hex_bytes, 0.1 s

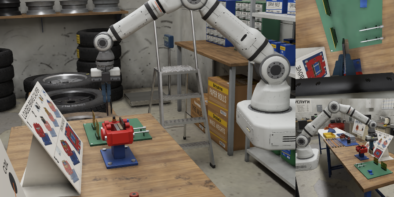R -172 422 1560, -1 100 0, 99 1 15, 4. Base. Camera 589, -1 26 96, 100 3 0

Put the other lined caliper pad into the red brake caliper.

7068007608028017D1FEE800800800
